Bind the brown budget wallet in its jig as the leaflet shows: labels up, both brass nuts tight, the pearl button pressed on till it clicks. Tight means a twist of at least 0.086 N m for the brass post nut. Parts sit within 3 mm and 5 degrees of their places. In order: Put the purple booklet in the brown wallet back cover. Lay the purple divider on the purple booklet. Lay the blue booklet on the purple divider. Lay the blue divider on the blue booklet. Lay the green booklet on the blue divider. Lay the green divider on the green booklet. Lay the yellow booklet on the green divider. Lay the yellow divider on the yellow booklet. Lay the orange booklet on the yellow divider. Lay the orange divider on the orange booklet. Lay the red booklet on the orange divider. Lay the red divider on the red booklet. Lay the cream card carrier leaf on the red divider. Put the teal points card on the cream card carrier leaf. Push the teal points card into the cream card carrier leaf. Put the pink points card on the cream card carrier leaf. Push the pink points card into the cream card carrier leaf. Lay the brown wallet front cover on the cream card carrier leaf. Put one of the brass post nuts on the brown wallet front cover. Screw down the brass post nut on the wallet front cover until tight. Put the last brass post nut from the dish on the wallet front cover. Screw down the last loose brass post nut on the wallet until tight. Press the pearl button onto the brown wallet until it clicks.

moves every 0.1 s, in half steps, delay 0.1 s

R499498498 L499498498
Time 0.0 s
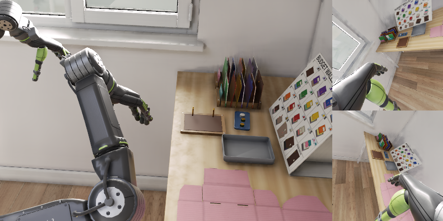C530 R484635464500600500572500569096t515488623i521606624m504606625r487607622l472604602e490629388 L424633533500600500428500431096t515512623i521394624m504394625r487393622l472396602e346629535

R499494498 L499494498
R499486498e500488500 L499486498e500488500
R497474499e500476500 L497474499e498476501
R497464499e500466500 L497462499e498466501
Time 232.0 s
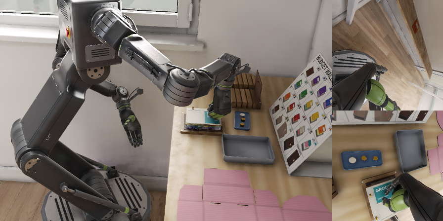C530 R555691578454574549538566435000t515535624i516557625m506544574r490540566l478539559e522630510 L478748621503507400445417492096t515512623i521394624m504394625r487393622l472396602e397684663

R498500512
R499494507i498510502
R498488505i498509502
R499484503i499508502
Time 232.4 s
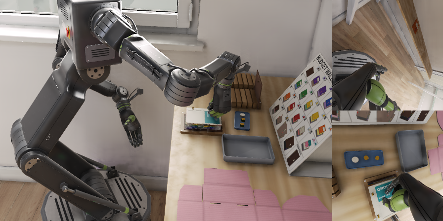C530 R555690580454574549538566435002t515535624i515561626m506544574r490540566l478539559e523630511 L478748621503507400445417492096t515512623i521394624m504394625r487393622l472396602e397684663

R498486501i499504501
Ri500498500
Ri501494499
Ri501494498
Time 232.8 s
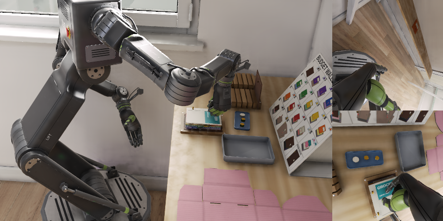C530 R555688580454574549538566435004t515535624i515565627m506544574r490540566l478539559e523630511 L478748621503507400446416492096t515512623i521394624m504394625r487393622l472396602e397684663

hold
Ri500498499
Rt500496500i500503500
R500488504500498496500i499504500
R502476510501496493500t500496500
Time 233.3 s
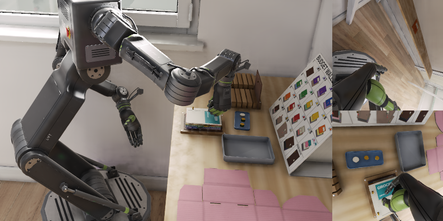C530 R555688580454574549538566435004t515533624i516560625m506544574r490540566l478539559e523630511 L478748621503507400446416492096t515512623i521394624m504394625r487393622l472396602e397684663

R503460525505494485500
R506448541509490479500
R508446557509488475500e516490513
R512452573510486470500
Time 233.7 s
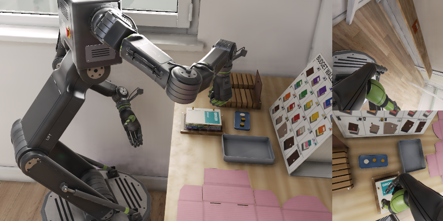C530 R557678588462578550552562442008t515530624i515563625m506544574r490540566l478539559e525628512 L478748621503507400445417492096t515512623i521394624m504394625r487393622l472396602e397684663

R513462585511484470500
R515472591511484470500
R516482593511486470500
R516490593512486471500
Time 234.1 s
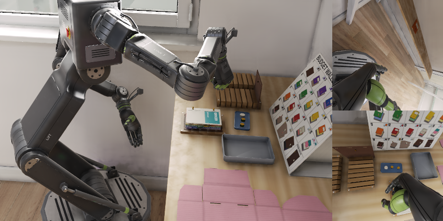C530 R560672605473581552570554453008t515530624i515563625m506544574r490540566l478539559e529630519 L478748622503507400446416492096t515512623i521394624m504394625r487393622l472396602e397684663

R517496595511486470500
R517502595511486470500
R516508593513486469500
R516514593513486469500
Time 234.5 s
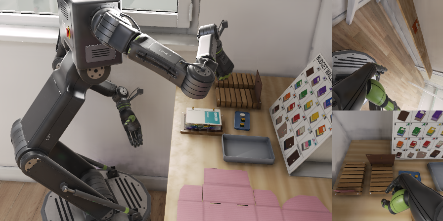C530 R565672625485581557585540465008t515530624i515563625m506544574r490540566l478539559e535635532 L478748622503507400446416492096t515512623i521394624m504394625r487393622l472396602e397684663

R514522589511486470500
R515530587511486470500
R515536580511486470500
R511540571510488472500
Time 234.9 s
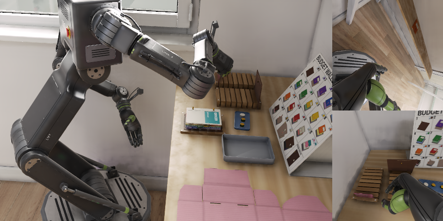C530 R569677645496578562595522478008t515530624i515563625m506544574r490540566l478539559e536642544 L478748622503507400446416492096t515512623i521394624m504394625r487393622l472396602e397684663

R508536553508492477500
R505528535507494484500
R502518516503496492500
hold
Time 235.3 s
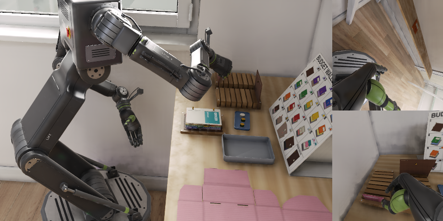C530 R571684655502575566599509486008t515530624i515563625m506544574r490540566l478539559e535648551 L478748622503507400446416492096t515512623i521394624m504394625r487393622l472396602e397684663

hold
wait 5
R499498498
hold
hold
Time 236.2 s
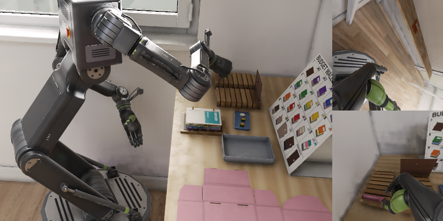C530 R571685655503575566599509486008t515530624i515563625m506544574r490540566l478539559e534649551 L478748622503507400446416492096t515512623i521394624m504394625r487393622l472396602e397684663

R498508505
R496516512
R496522517e504496516
R498524516e517474517
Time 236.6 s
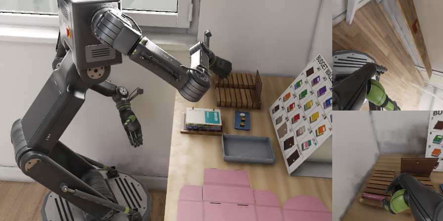C530 R571687657502575566599509486008t515530624i515563625m506544574r490540566l478539559e534649553 L478748622503507400446416492096t515512623i521394624m504394625r487393622l472396602e397684663

R499520513e520466513
R499514507e517472510
R499506503e509484505
Re503494501
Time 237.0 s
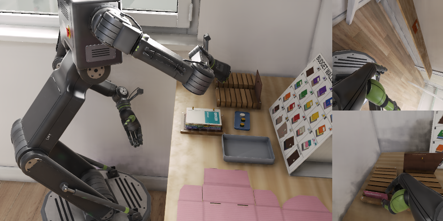C530 R571692659503575567599509486008t515530624i515563625m506544574r490540566l478539559e538644556 L478748622503507400446416492096t515512623i521394624m504394625r487393622l472396602e397684663

hold
hold
Rt500505500i500496500
hold
hold
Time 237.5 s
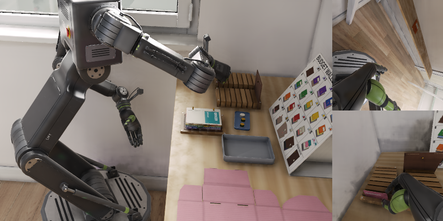C530 R571692659503575567599509486007t515531624i515562625m506544574r490540566l478539559e538643556 L478748622503507400446416492096t515512623i521394624m504394625r487393622l472396602e397684663

Rt500504500i500496500
Rt500504500i500496500
Ri501496500
Rt500504500i501496500
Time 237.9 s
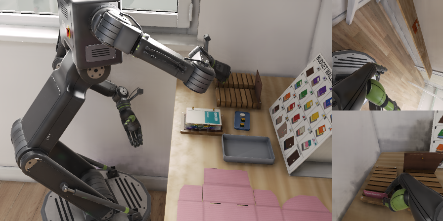C530 R571692659503575567599509486000t515538624i516556625m506544574r490540566l478539559e538643556 L478748622503507400446416492096t515512623i521394624m504394625r487393622l472396602e397684663

Rt500504500i501496500
Rt500504500i500496500
Rt500501499i500498499
Rt501505498i501494498m500500498r500500499l501500499
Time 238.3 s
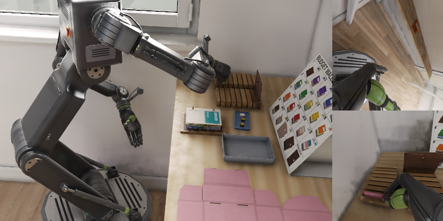C530 R571692659503575567599509486000t515540625i516554626m506544574r490540566l478539559e538643556 L478748622503507400446416492096t515512623i521394624m504394625r487393622l472396602e397684663

R498492501t501508497i502492497m500500497r500500497l501500497
R497484499i501493497m500500497
R497466499i501493497m500500497r500500497
R496450495501500502500m500500497r500500497l500500498
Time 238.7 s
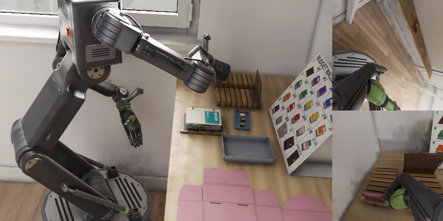C530 R570690659503575567599509486000t515541624i517552625m506544572r490540563l479539557e538643556 L478748622503507400446416492096t515512623i521394624m504394625r487393622l472396602e397684663

R495436487499502509500m500500497l500500498
R491430473499502518500m500500497r500500497l500501498
R490434452498502527500
R487446434498504533500m500500497r500501497l500501498
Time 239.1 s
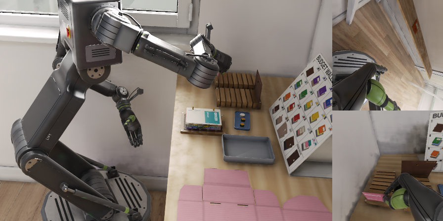C530 R569678656499575566598515485000t515541624i517552625m506544568r490540560l479540554e540636552 L478748622503507400446416493096t515512623i521394624m504394625r487393622l472396602e397684663

R483460421498504538500
R480470413496504538500m500500497l500501498
R481478409496504538500m500501498r499501498l500501498
R481486409499504539500
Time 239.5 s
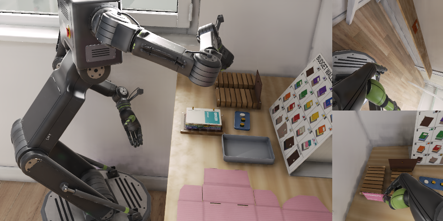C530 R566669640482573566590540481000t515541624i517552625m506544565r490541558l478541552e540628538 L478748622503507400446416492096t515512623i521394624m504394625r487393622l472396602e397684663

R481490409499504539500
R481494409497504540500m500501499r500502499
R478498408497502540500
R478502408496504538500
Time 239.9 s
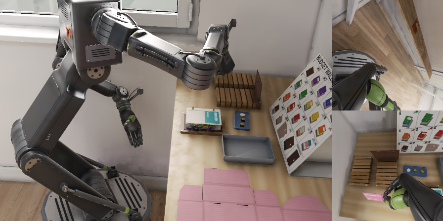C530 R561666620464566566574563477000t515541624i517552625m506545563r490542556l478542551e533623522 L478748622503507400446416492096t515512623i521394624m504394625r487393622l472396602e397684663

R480506407496504538500
R481508409497504540500
R481510409499504539500
R479514409498504538500
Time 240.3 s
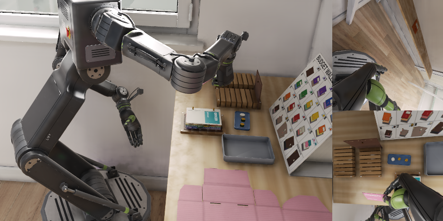C530 R556667600448555566552581473000t515541624i517552625m506546563r490543556l478542551e525620511 L478748621503507400446416492096t515512623i521394624m504394625r487393622l472396602e397684663

R479518411498504538500
R479522411496504538500
R480528413496504538500
R481536415497504536500
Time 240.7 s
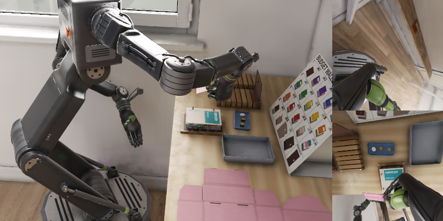C530 R551670580437539567526592471000t515541624i517552625m506546563r490543556l478542551e518618503 L478748621503507400445417492096t515512623i521394624m504394625r487393622l472396602e397684663

R481546421497502531500
R483554431497502525500
R487556451498500516500
R491548471
